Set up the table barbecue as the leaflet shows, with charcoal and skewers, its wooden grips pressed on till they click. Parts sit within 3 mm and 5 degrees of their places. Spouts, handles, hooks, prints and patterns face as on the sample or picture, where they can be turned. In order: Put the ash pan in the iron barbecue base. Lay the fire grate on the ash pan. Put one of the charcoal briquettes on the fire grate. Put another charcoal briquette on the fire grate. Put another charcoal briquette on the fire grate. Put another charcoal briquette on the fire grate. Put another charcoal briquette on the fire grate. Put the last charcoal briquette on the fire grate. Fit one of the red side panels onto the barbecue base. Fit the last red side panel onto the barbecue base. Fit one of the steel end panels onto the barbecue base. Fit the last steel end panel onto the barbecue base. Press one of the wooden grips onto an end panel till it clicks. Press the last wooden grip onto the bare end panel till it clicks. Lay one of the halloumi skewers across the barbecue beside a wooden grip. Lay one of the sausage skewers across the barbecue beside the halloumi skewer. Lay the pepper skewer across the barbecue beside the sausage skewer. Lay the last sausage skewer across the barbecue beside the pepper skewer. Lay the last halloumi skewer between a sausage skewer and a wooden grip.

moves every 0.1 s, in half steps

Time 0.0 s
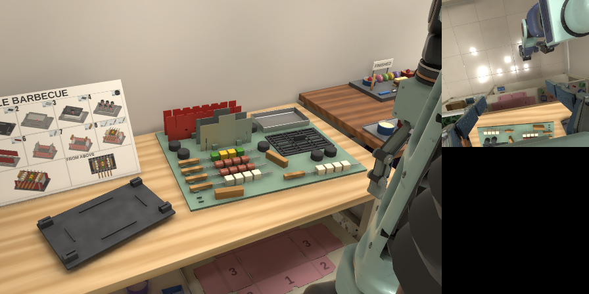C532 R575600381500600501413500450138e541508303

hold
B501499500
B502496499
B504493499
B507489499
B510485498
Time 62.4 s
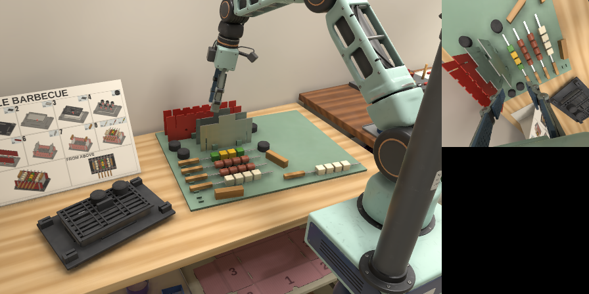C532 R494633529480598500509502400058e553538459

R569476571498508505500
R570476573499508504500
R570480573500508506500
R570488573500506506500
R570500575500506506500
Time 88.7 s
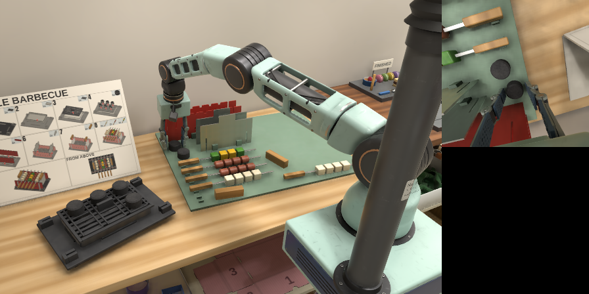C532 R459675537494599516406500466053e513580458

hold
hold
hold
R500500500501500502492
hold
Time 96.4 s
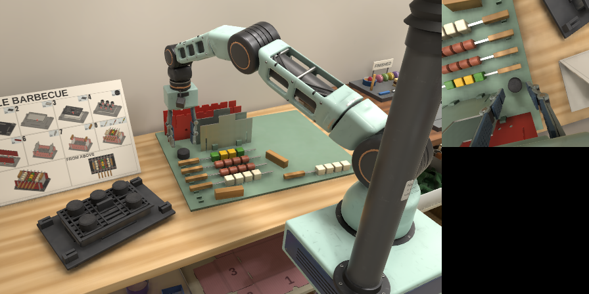C532 R467665525500600500406500466058e515568456

hold
hold
R501512502
R501524502
R500536500
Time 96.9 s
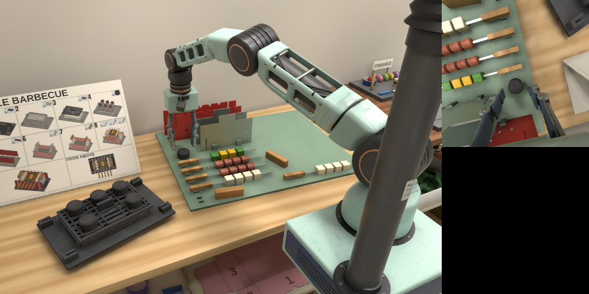C532 R468668525500600500406500466058e515569457

R498540501
R500536500
R500528500
hold
R500504500
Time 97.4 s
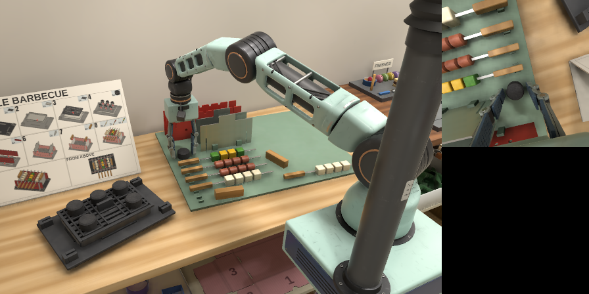C532 R467676525500600500406500466058e514574458

hold
R500500500500500500477
hold
hold
hold
hold
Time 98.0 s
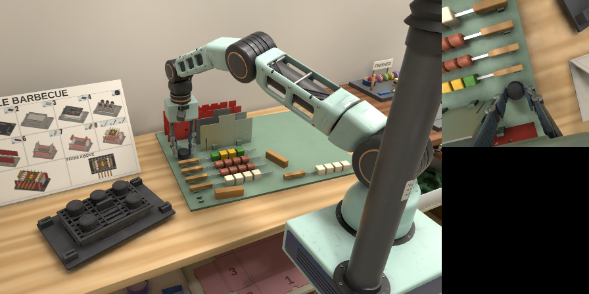C532 R467676525500600500406500466041e514574458

hold
R500500500500500500492
hold
hold
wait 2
R500490500
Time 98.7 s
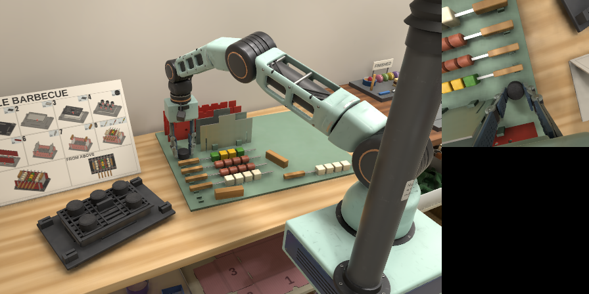C532 R467675525500600500406500466040e514574458

R499476498
R495456487
R488446472
R475450447
R466462425
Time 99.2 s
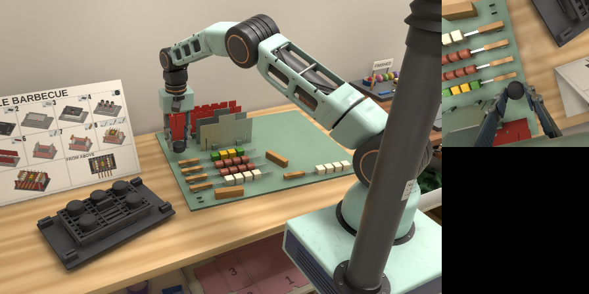C532 R463664516499600500406500466040e513563452

R460470414
R459472411499502498500
R461474412
R461476412e482466443
R459478412
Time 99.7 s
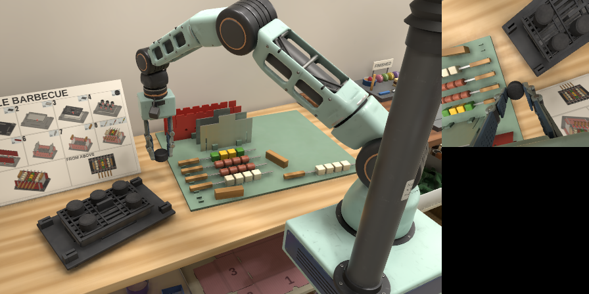C532 R452657492500600501406500467040e509551436

R459478412
R462478414
R461478412498502501500
R459480411
R459482412
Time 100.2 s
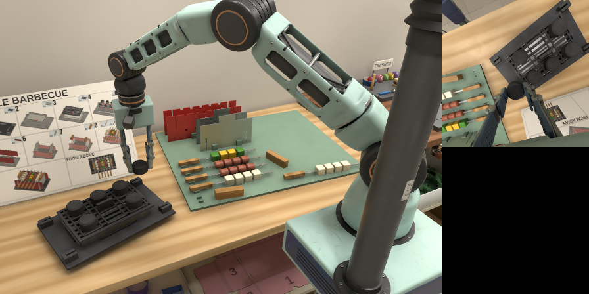C532 R442651470500600500405500468040e506544422

R459484411
R459490412
R459502412
R463514416500502500500
R470532432
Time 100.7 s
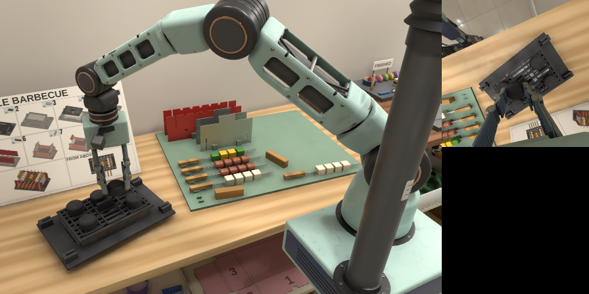C532 R431651443500600500405500469040e503544410

R477548451
R488544477
R497530492
R502514499
hold
